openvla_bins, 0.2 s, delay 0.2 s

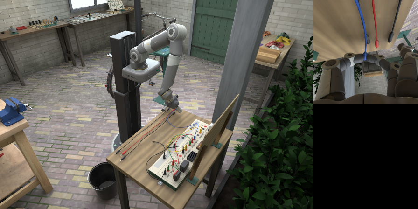R 160 33 1632, 37 41 83, -60 -58 55, 5, tips 0 -17 158, 30 97 175, 0 11 160, -30 101 174. Base. Camera 1039, 1 -81 -59

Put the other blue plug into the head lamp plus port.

134 116 112 107 112 131 0 128 128 128 128 128 128 128 127 127 128 127 128 128 128 128
